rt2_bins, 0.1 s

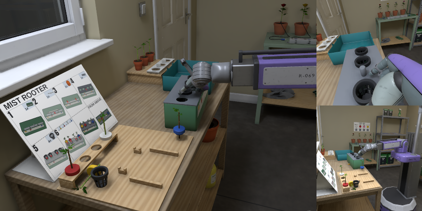R 675 -63 141, 66 -23 -72, -35 -94 -2, 43, tips 16 2 122, 16 87 123, 7 34 76, -8 29 71, -17 31 62. Camera 338 1007 616, 37 -82 -44, -92 -39 -5

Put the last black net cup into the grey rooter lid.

0 128 128 128 128 128 128 127 128 130 128 128 128 128 128 128 130 128 128 128 128 129 130
